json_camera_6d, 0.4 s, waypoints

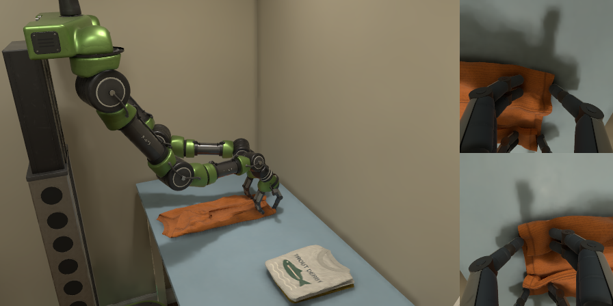R 157 229 1664, 1 92 39, -94 15 -31, 40, tips 0 -29 146, 12 28 146, -12 28 146. L 118 181 1780, 2 92 39, 94 -15 31, 40, tips 0 29 146, 12 -29 147, -12 -28 146. Base. Camera 1693, -3 -92 -39
{"right": {"position": [0.157, 0.229, 1.664], "rotation": [0.347, 0.364, -0.865, -0.938, 0.149, -0.314], "gripper": 0.040, "thumb": [0.000, -0.029, 0.146], "index": [0.012, 0.028, 0.146], "middle": [-0.012, 0.028, 0.146]}, "left": {"position": [0.118, 0.181, 1.780], "rotation": [-0.347, -0.365, 0.864, 0.938, -0.152, 0.313], "gripper": 0.040, "thumb": [0.000, 0.029, 0.146], "index": [0.012, -0.029, 0.147], "middle": [-0.012, -0.028, 0.146]}, "base": [0.000, 0.000, 0.000]}

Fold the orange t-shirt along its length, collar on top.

{"right": {"position": [0.157, 0.231, 1.665], "rotation": [0.347, 0.359, -0.866, -0.937, 0.092, -0.337], "gripper": 0.040, "thumb": [0.000, -0.030, 0.146], "index": [0.012, 0.028, 0.146], "middle": [-0.012, 0.028, 0.147]}, "left": {"position": [0.118, 0.185, 1.781], "rotation": [-0.347, -0.360, 0.866, 0.937, -0.090, 0.338], "gripper": 0.040, "thumb": [0.000, 0.029, 0.146], "index": [0.012, -0.028, 0.147], "middle": [-0.012, -0.029, 0.147]}, "base": [0.000, 0.000, 0.000]}
